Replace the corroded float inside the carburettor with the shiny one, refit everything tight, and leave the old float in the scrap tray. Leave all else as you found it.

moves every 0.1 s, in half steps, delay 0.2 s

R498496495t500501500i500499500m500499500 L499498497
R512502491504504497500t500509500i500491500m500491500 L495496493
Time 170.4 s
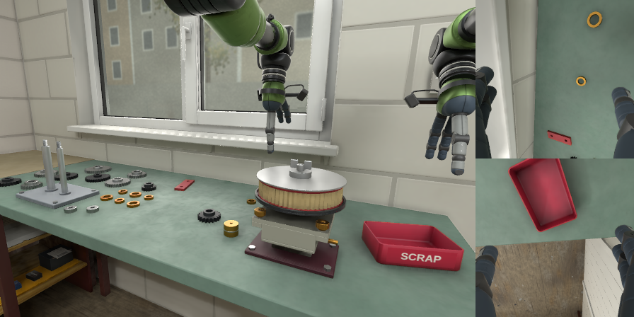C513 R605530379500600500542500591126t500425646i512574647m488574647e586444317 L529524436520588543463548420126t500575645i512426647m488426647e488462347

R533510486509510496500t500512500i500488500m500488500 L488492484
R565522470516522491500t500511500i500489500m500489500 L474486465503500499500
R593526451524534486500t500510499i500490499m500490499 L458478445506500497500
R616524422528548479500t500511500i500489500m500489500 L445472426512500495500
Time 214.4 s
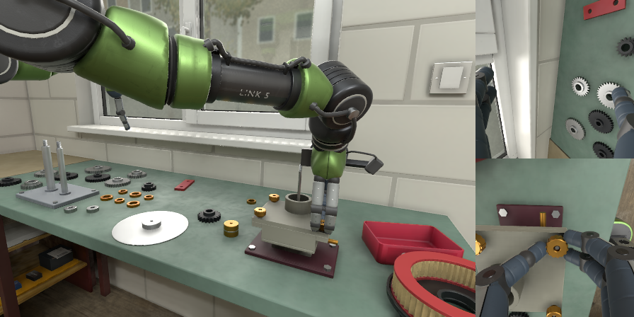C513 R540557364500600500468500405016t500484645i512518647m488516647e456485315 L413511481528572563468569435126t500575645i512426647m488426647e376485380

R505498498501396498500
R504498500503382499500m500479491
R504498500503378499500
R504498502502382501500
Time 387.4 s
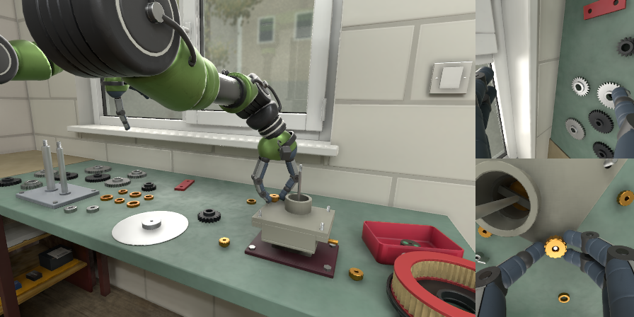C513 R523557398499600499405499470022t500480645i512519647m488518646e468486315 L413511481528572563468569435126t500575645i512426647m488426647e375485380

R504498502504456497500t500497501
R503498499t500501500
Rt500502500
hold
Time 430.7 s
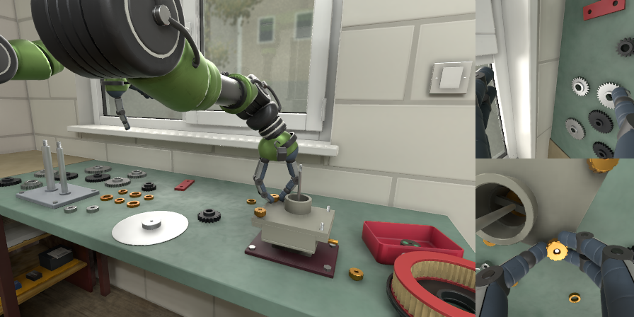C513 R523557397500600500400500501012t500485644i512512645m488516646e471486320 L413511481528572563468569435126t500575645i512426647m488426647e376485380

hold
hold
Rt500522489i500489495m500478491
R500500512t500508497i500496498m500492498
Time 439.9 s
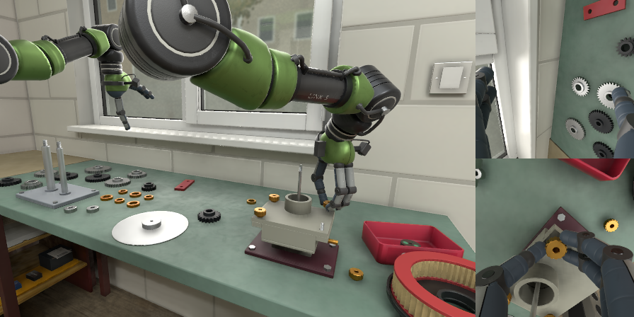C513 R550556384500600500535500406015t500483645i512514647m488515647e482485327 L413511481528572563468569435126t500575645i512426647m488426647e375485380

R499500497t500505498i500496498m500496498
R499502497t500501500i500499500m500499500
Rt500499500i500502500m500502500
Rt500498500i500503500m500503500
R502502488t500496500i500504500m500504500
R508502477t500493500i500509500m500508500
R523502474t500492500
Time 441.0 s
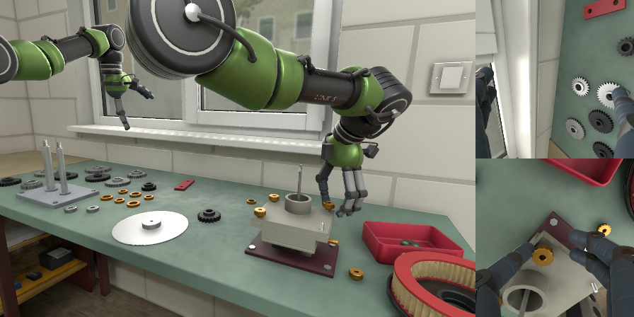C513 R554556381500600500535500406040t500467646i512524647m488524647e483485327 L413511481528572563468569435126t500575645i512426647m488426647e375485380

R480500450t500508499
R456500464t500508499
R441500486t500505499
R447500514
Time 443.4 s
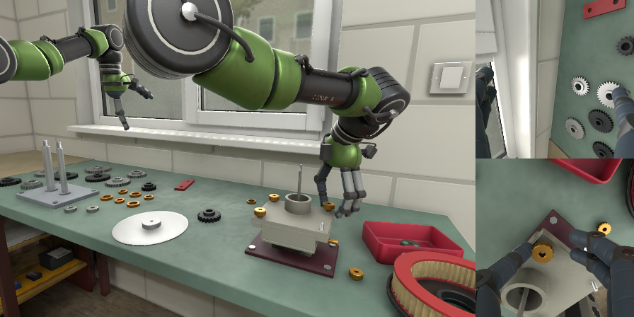C513 R554557381500600500535500407040t500467647i512524647m488524647e483485327 L413512482528572563468569435126t500575645i512426647m488426647e375485380

R481498448t500507499
R454498463t500510498
R436500479t500517497
R434500507t500512498
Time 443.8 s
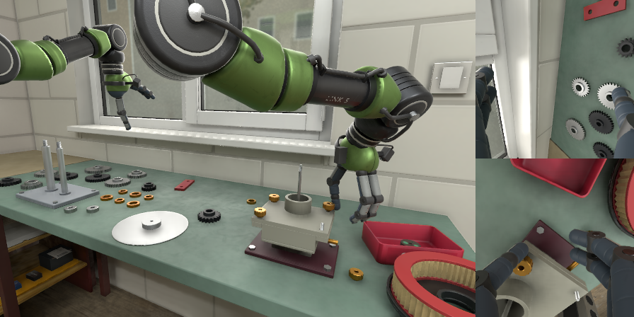C513 R557557374501600501533500406040t500467647i512524647m488524647e482485326 L414511482528572563468569435126t500575645i512426647m488426647e376485380

R443502528
R484498546t500497501
R516500550t500495501
R542502535t500492502
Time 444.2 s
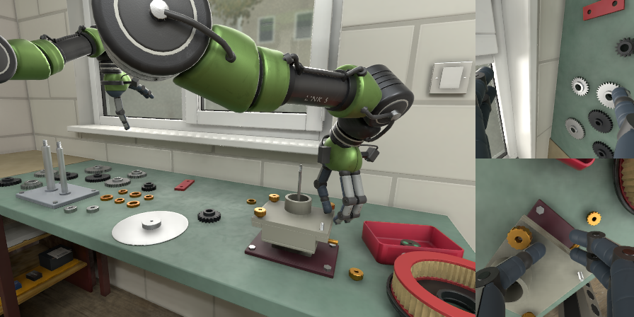C513 R548557376500600500534500406025t500482644i512524647m488524647e478486324 L412511481528572563468569435126t500575645i512426647m488426647e375485380

R562500516t500491502
R564498487t500497501
R543500460t500503499
R509498446t500505499
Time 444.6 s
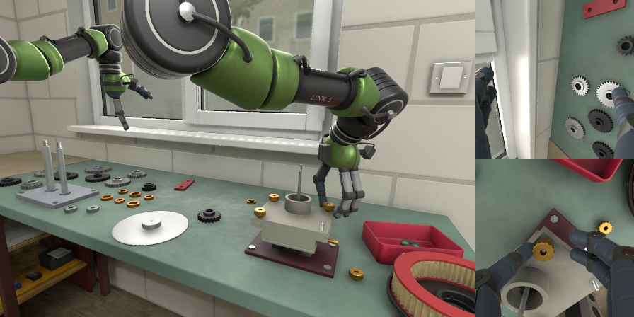C513 R553557381500600500536500407039t500468646i512524647m488524647e483485327 L412512482528572563468569435126t500575645i512426647m488426647e375485380

R479496447t500506499
R454498463
R435498480t500516497
R430502502t500515497
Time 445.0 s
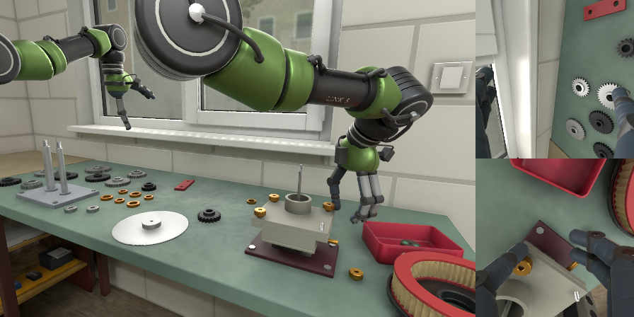C513 R558557375502600501533500405042t500465647i512524647m488524647e482485326 L414511482528572563468569435126t500575645i512426647m488426647e376485380

R451500530
R488500546t500499501
R515500552t500496501
R520500547t500494502
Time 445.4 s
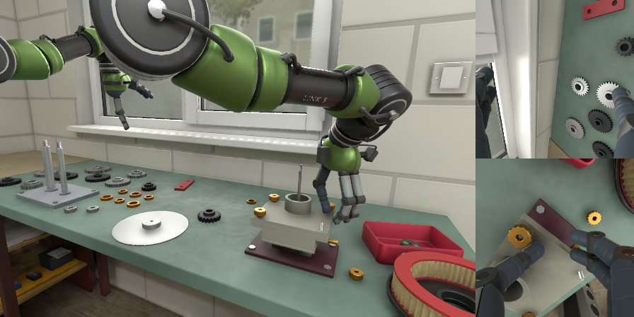C513 R548557375500600500534500406027t500480644i512524647m488524647e477486324 L413511481528572563468569435126t500575645i512426647m488426647e375485380

R519498545t500492502
R512498527t500497501
R500498512t500499500
Rt500501500
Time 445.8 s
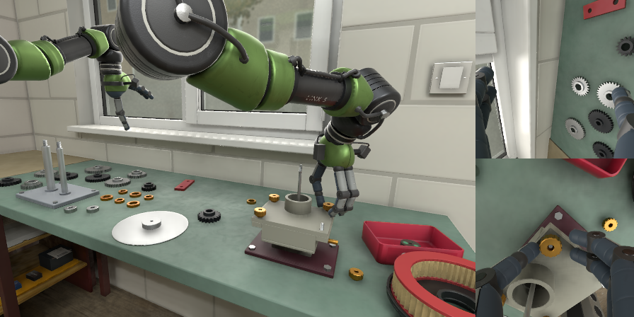C513 R551557384500600500535500406033t500474646i512524647m488524647e482485327 L413512482528572563468569435126t500575645i512426647m488426647e375485380

Rt500501500
hold
hold
hold
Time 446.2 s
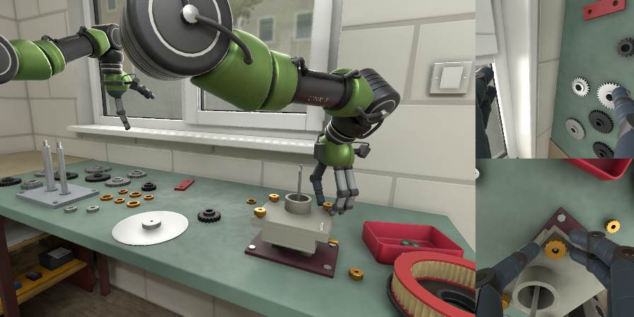C513 R550557384500600500535500406033t500474646i512524647m488524647e482485327 L413511481528572563468569435126t500575645i512426647m488426647e376485380

hold
R500500500
R500498500
hold
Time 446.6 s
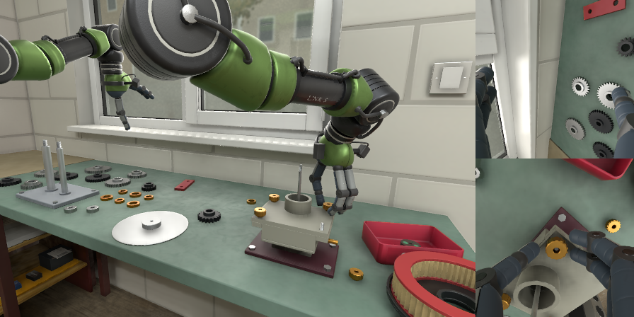C513 R550557385500600500535500406033t500474646i512524647m488524647e482485327 L413511481528572563468569435126t500575645i512426647m488426647e375485380

hold
hold
R503500486
R509500475
R524500472
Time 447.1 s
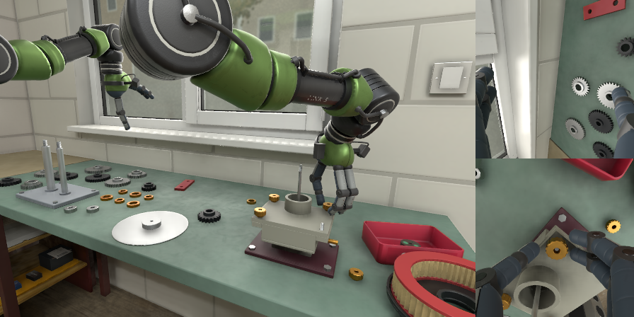C513 R550557385500600500535500406033t500474646i512524647m488524647e482485327 L413511481528572563468569435126t500575645i512426647m488426647e375485380

R539500476
R540500469
R532500458t500506499
R506500448t500507499
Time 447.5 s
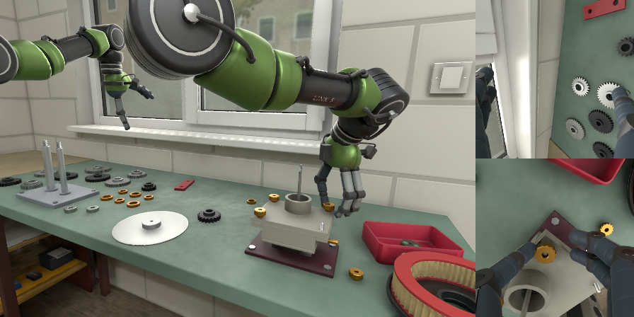C513 R554557381500600500535500406038t500469646i512524647m488524647e485485328 L413511481528572563468569435126t500575645i512426647m488426647e375485380

R480500450t500508498
R456500464t500507498
R443500487
R450498516t500501500
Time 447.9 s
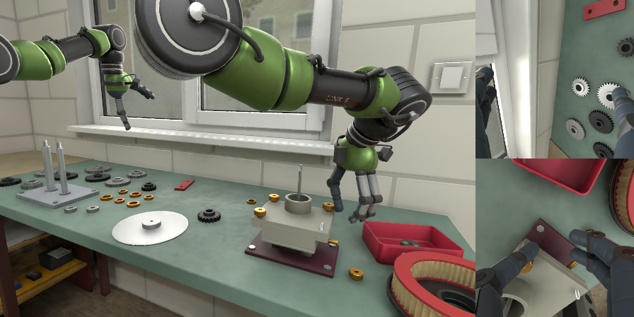C513 R557557375500600500534500406032t500475645i512524647m488524647e484485326 L414511481528572563468569435126t500575645i512426647m488426647e375485380

R465498535t500498501
R482498545t500496501
R496500544t500493502
R528500532t500492502
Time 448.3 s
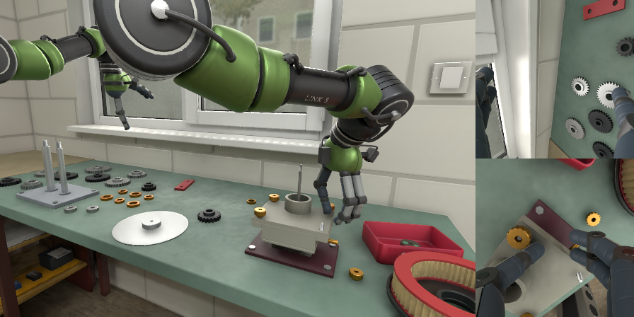C513 R549557375500600500535500406026t500481644i512524647m488524647e478486324 L413511481528572563468569435126t500575645i512426647m488426647e376485380

R559498514t500494501
R564498487
R553500465
R540500469t500506499
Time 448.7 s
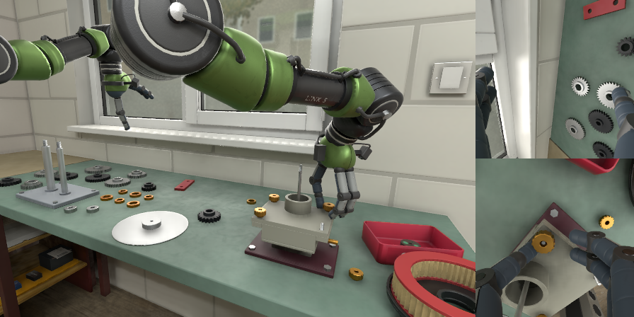C513 R552557381500600500535500406039t500468646i512524647m488524647e484485327 L413512481528572563468569435126t500575645i512426647m488426647e375485380

R529500489t500509499
R504498523t500508499
R481496547t500506499
R460498548t500501500
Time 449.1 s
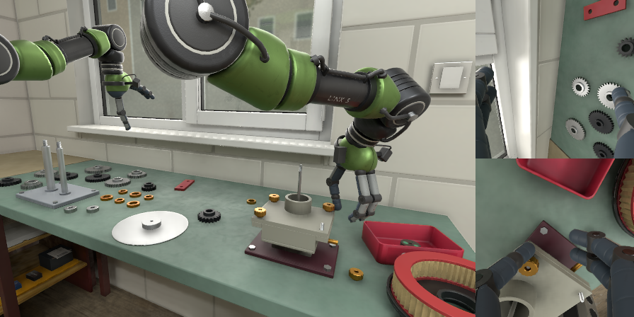C513 R559557378500600500535500406035t500472646i512524647m488524647e488484328 L413511481528572563468569435126t500575645i512426647m488426647e375485380

R453498531
R448500499
R455498473
R492498468
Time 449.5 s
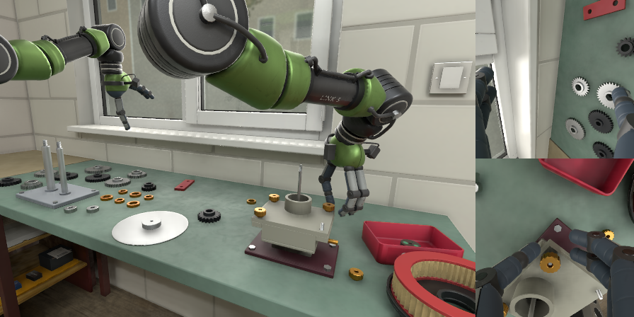C513 R553557385500600500535500406032t500475646i512524647m488524647e484485328 L413512481528572563468569435126t500575645i512426647m488426647e375485380

R534498475
R551500473
R550500464t500505499
R540502469t500509498
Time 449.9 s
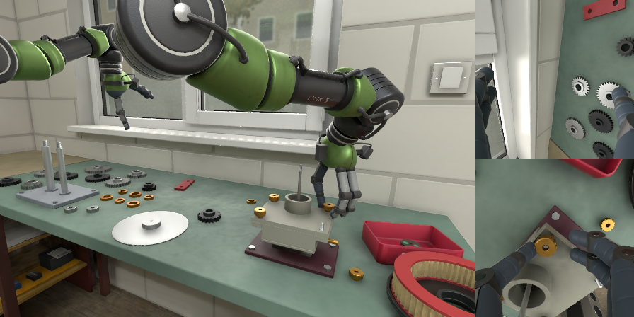C513 R552557381500600500535500406039t500469647i512524647m488524647e484485327 L413511481528572563468569435126t500575645i512426647m488426647e375485380

R529500489t500511498
R504498523t500510498
R479496546t500505499
R460498548t500499500
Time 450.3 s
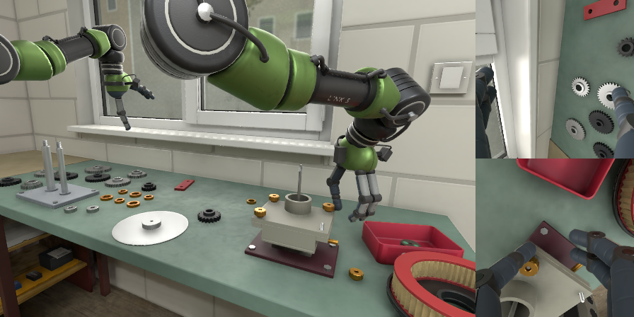C513 R559557378500600500535500406034t500473646i512524647m488524647e487485328 L414512482528572563468569435126t500575645i512426647m488426647e375485380

R452500533
R449500501t500497501
R454498475
R492498468
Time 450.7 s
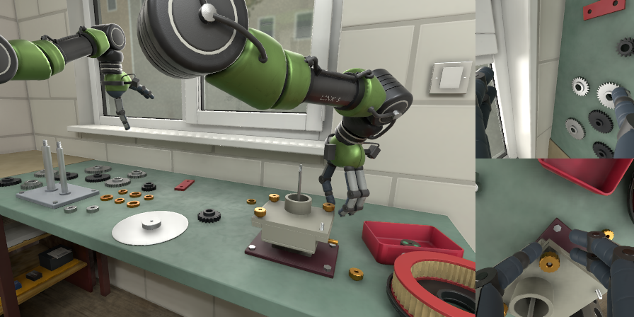C513 R553557385500600500535500406031t500476645i512524647m488524647e484485328 L413512481528572563468569435126t500575645i512426647m488426647e375485380

R534498475
R552500472
R550500464
R540502469t500509498
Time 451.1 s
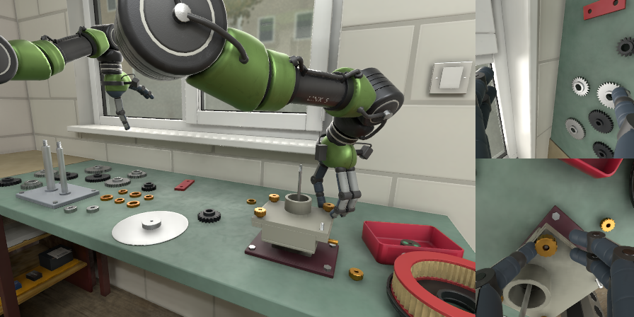C513 R552557381500600500535500406038t500469647i512524647m488524647e484485327 L413511481528572563468569435126t500575645i512426647m488426647e375485380

R528500490t500511498
R504498523t500509498
R479496546t500504499
R460498548t500499500
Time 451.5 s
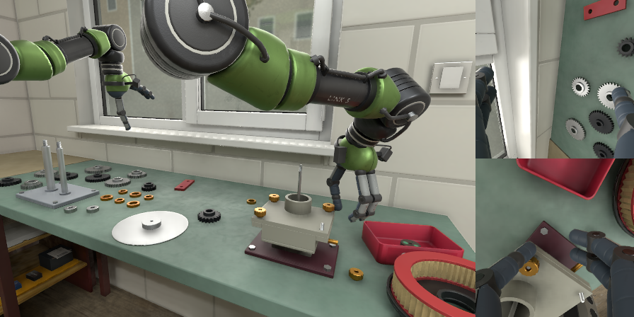C513 R559557378500600500535500406032t500475645i512524647m488524647e488484328 L414511481528572563468569435126t500575645i512426647m488426647e375485380

R452498533
R450498500t500498501
R455498473
R492500468t500499500
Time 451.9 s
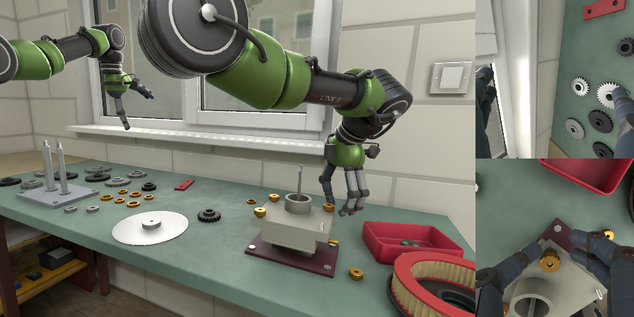C513 R553557385500600500535500406031t500476645i512524647m488524647e484485328 L413512481528572563468569435126t500575645i512426647m488426647e375485380

R534500475
R551500473
R550500464t500505499
R540500469t500509499
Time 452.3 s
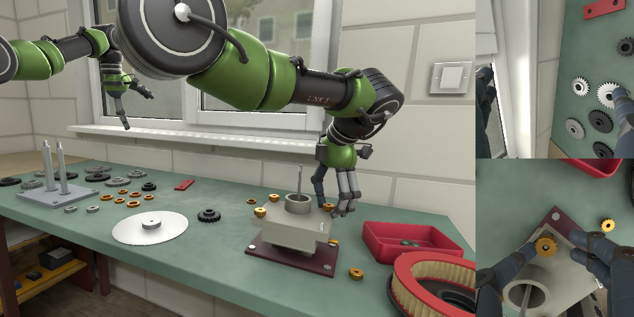C513 R551557381500600500535500406037t500470646i512524647m488524647e482485327 L413511481528572563468569435126t500575645i512426647m488426647e375485380

R528500490t500511498
R504498523t500509498
R479496546t500504499
R460498548t500499501
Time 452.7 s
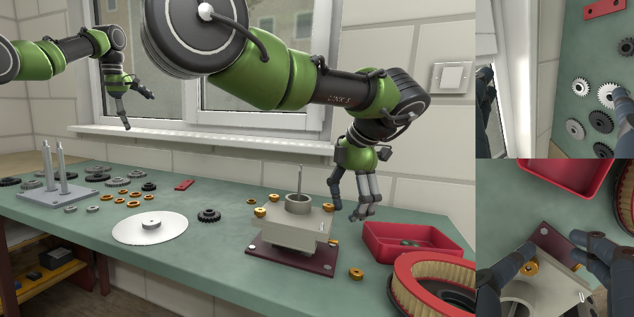C513 R559557378500600500535500406032t500475645i512524647m488524647e488484328 L414511481528572563468569435126t500575645i512426647m488426647e375485380

R452498533t500497501
R450500500
R455498473
R492500468
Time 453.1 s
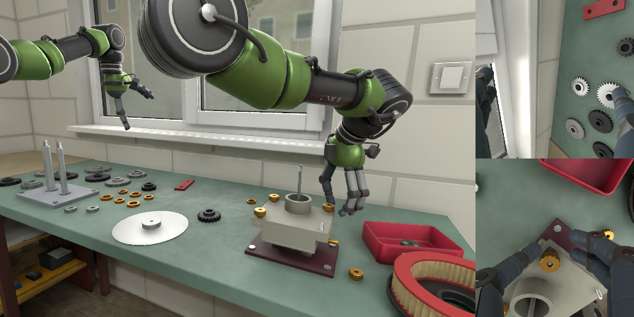C513 R554557385500600500535500406031t500476645i512524647m488524647e486485329 L413511481528572563468569435126t500575645i512426647m488426647e376485380

R534498475
R551500473
R550500464t500505499
R540500469t500509498
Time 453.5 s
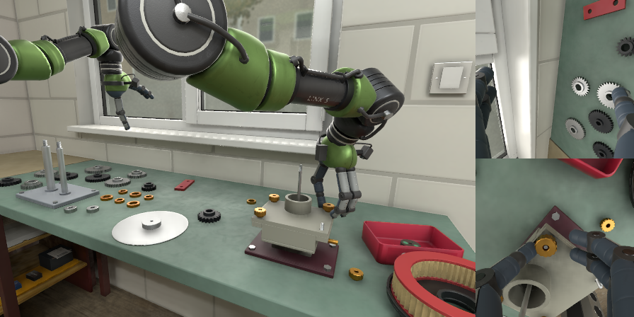C513 R551557381500600500535500406037t500470646i512524647m488524647e482485327 L413511481528572563468569435126t500575645i512426647m488426647e375485380

R529500489t500512498
R504498523t500510498
R479498546t500505499
R460498548t500499500
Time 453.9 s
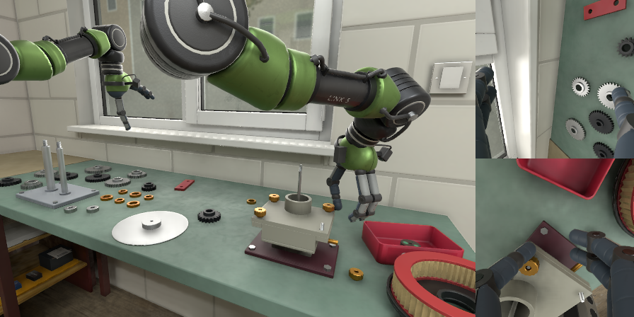C513 R559557378500600500535500406034t500473646i512524647m488524647e487485328 L413512482528572563468569435126t500575645i512426647m488426647e375485380

R455498537t500497501
R467498518
hold
Rt500499500
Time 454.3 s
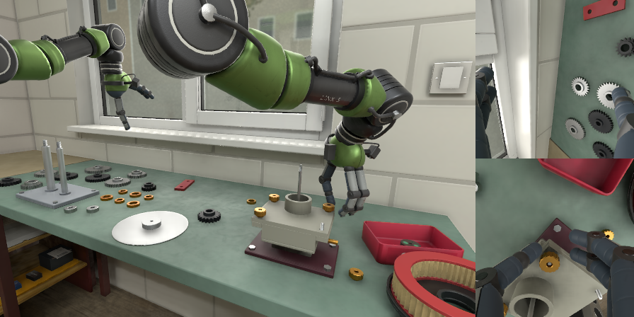C513 R554557385500600500535500406031t500476645i512524647m488524647e486485329 L413511481528572563468569435126t500575645i512426647m488426647e376485380

hold
hold
hold
hold
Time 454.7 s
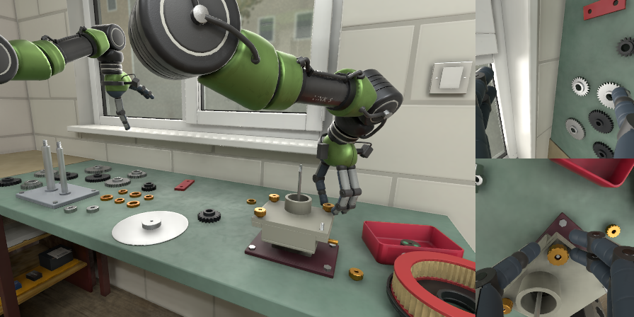C513 R552557386500600500535500406032t500475645i512524647m488524647e484485328 L413511481528572563468569435126t500575645i512426647m488426647e375485380

hold
R496498498
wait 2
R498498499
hold
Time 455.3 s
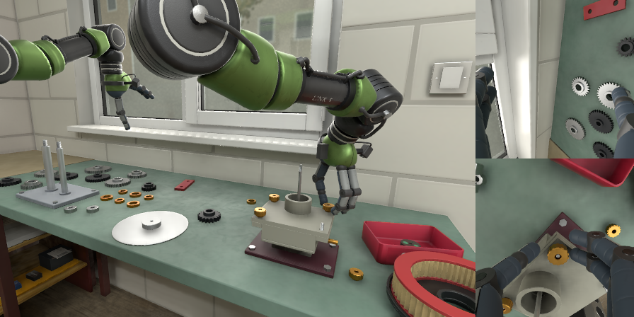C513 R552557385500600500535500406032t500475645i512524647m488524647e484485328 L413511481528572563468569435126t500575645i512426647m488426647e375485380

hold
R491498495
R484498491
R482500490
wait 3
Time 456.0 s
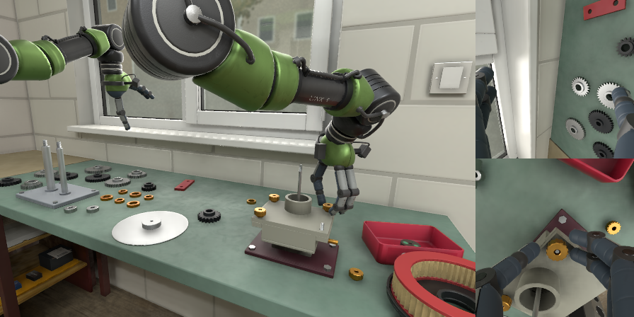C513 R551557385500600500535500406032t500475645i512524647m488524647e482485327 L413511481528572563468569435126t500575645i512426647m488426647e375485380

hold
R498496499500484500500t500505500i500494500m500495500
R499496497500472500500
R499496497502472501500t500505500m500495500
R499500497t500505500i500494500m500495500
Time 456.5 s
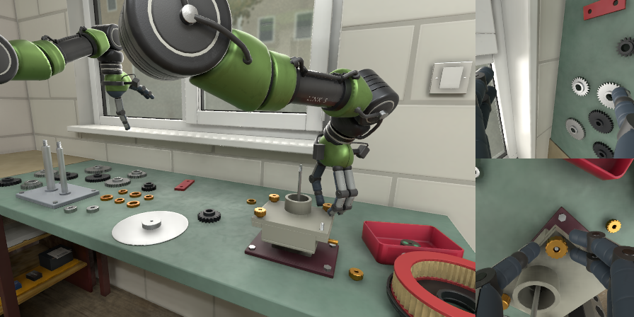C513 R550557385500600500539500408029t500477645i512522647m488522647e483485327 L413511481528572563468569435126t500575645i512426647m488426647e375485380

R500500500500494500500t500505500i500494500m500495500
Rt500505500i500494500m500495500
Rt500499500i500499499m500495500
Rt500506497i500494497m500495498
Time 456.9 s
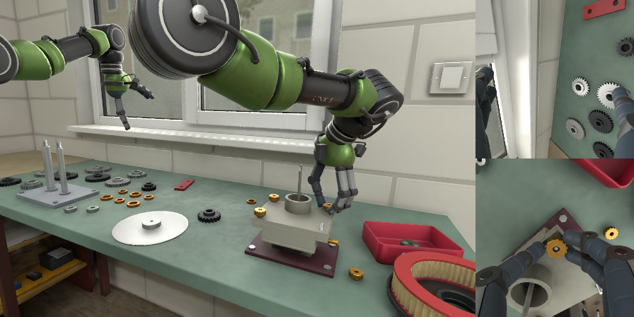C513 R550557384500600500547501412019t500481646i512517647m488517647e484485328 L413511481528572563468569435126t500575645i512426647m488426647e375485380

Rt500518491i500485493m500486494
Rt500528485i500478490m500479490
Rt500522490i500483493m500484493
R496498498500504500500m500484493
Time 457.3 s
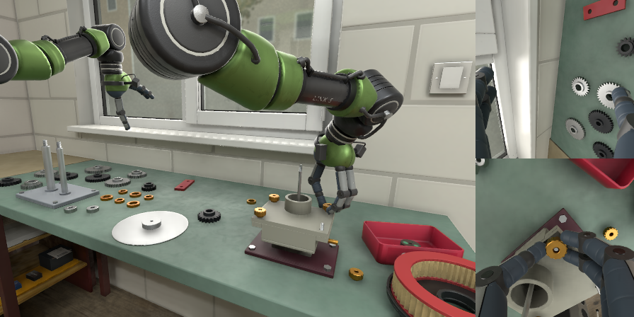C513 R550557385500600500547500412013t500484644i512514646m488515646e484485328 L413511481528572563468569435126t500575645i512426647m488426647e375485380

R495498497500528500500t500520491
R493498496500554500500m500483493
R493498496500576500500t500522490i500483493m500482492
R492498498502586501500t500524488i500481492m500479491
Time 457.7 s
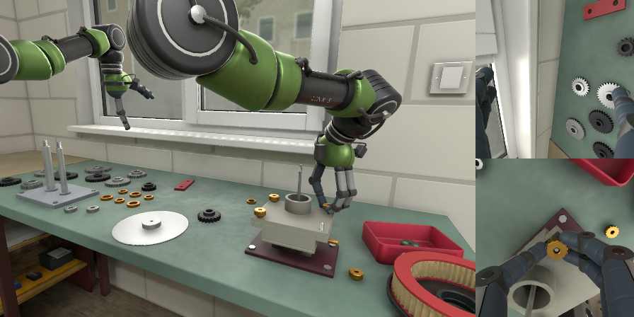C513 R550557385500600499536500407013t500484644i512514646m488515646e482485327 L413511481528572563468569435126t500575645i512426647m488426647e375485380

R492498498502588501500t500527485i500479490m500477489
R493498501502590501500t500528485i500478490m500476489
R493498501500590500500m500476488
R492498502500586500500
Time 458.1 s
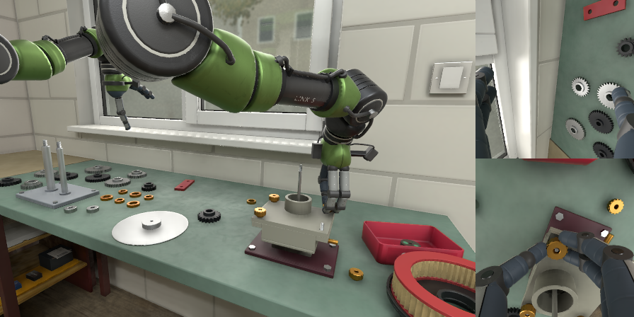C513 R551557384500600500488500401012t500484644i512512646m488516646e475486324 L414511481528572563468569435126t500575645i512426647m488426647e375485380

R490498501503562499500
R487498502503536499500i500484492m500472486
hold
hold
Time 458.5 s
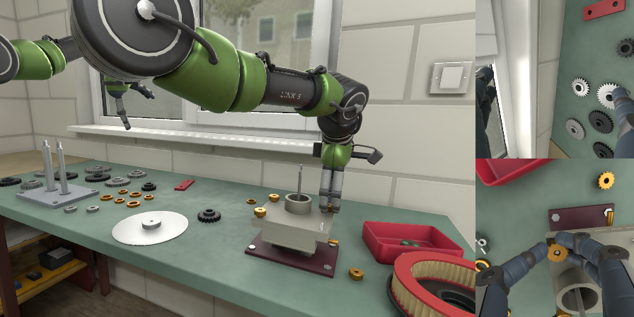C513 R551557384500600500453500412011t500485644i512509645m488517646e472486321 L414511481528572563468569435126t500575645i512426647m488426647e376485380

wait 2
Rt500514494i500492497m500485495
R486500504t500499500i500499500m500499500
Rt500498500i500501500m500501500
R489500503t500498500i500502499m500503500
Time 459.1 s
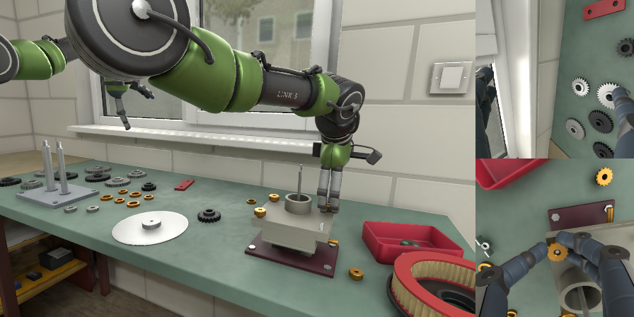C513 R551557384500600500451500413012t500485644i512510646m488517646e471486321 L414511481528572563468569435126t500575645i512426647m488426647e376485380

R491498504t500497500i500502499m500504500
R492496502t500492500i500510499m500509500
R492484502t500489501i500512500m500510500
R496470500t500493501i500512500m500506500
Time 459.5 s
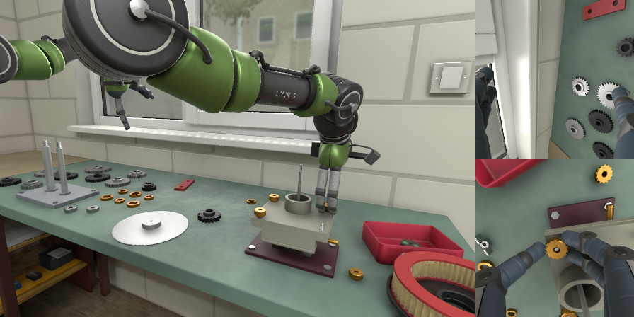C513 R550557385500600500450500413023t500480644i512518646m488521646e471486321 L413511481528572563468569435126t500575645i512426647m488426647e375485380

R500454496i500507500m500502500
R501446489i500501500m500499500
R506460473500498500500
R509484455500496500500
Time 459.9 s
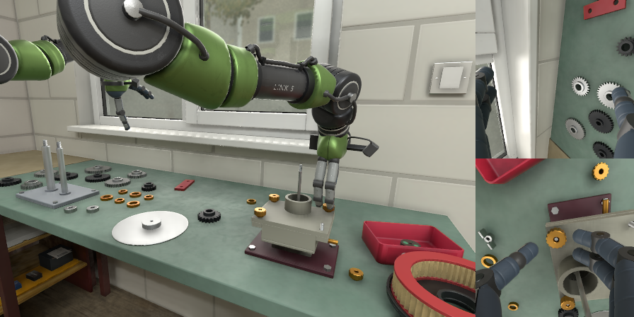C513 R550551385500600500450500413038t500473645i512528646m488527646e470486321 L413511481528572563468569435126t500575645i512426647m488426647e375485380

R516516429500494500500
R521540409500492500500
R522562398500492500500
R521578400500492500500
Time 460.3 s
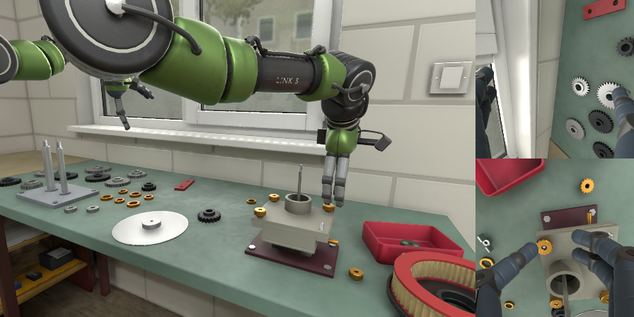C513 R552551375500600500453500412037t500473645i512527646m488526646e468486319 L413511481528572563468569435126t500575645i512426647m488426647e375485380

R518590418
R511596442500496500500
R508582465
R501560482
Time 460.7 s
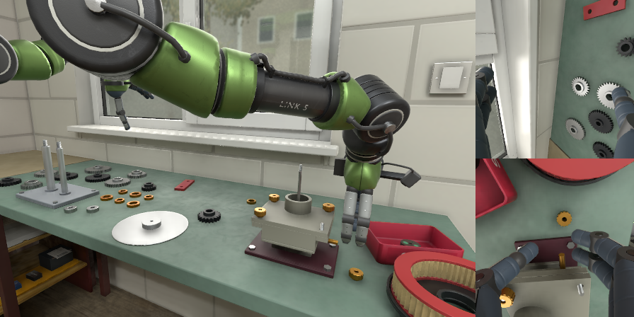C513 R555563362499600501456500410037t500473645i512527646m488526646e468486320 L413511481528572563468569435126t500575645i512426647m488426647e375485380

R499532493
R499514497
hold
hold
